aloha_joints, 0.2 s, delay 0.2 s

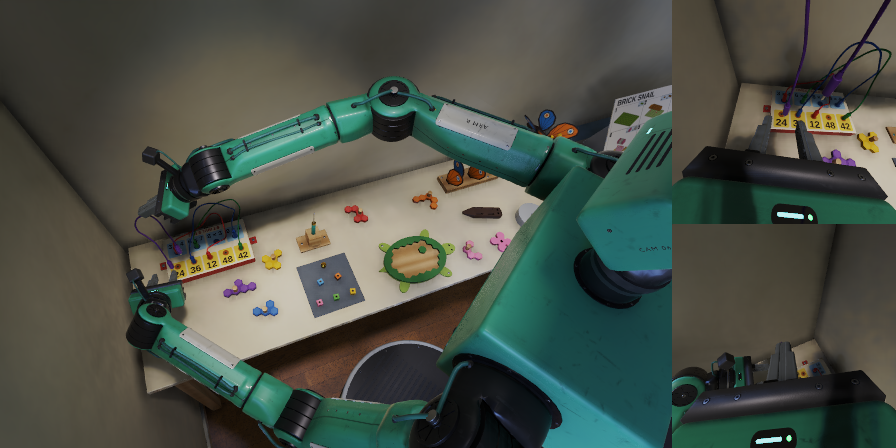R joints 89 -6 -105 53 73 -29 -149, 796 229 374, 57 55 -61, 69 -72 0, 0. L joints 27 9 7 71 47 -64 126, 767 282 159, 64 -49 -59, -61 -79 1, 35. Torso joints 788. Base. Camera 217 380 1108, 28 -45 -85, -79 -61 6
[0.473, 0.163, 0.129, 1.241, 0.816, -1.111, 2.195, 0.32, 1.560, -0.113, -1.826, 0.924, 1.274, -0.503, -2.594, 0.00, 0.788, 0.000, 0.000, 0.000]

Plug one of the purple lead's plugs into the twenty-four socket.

[0.547, 0.123, 0.098, 1.091, 0.781, -1.040, 2.168, 0.28, 1.560, -0.113, -1.826, 0.924, 1.274, -0.503, -2.593, 0.00, 0.788, 0.000, 0.000, 0.000]
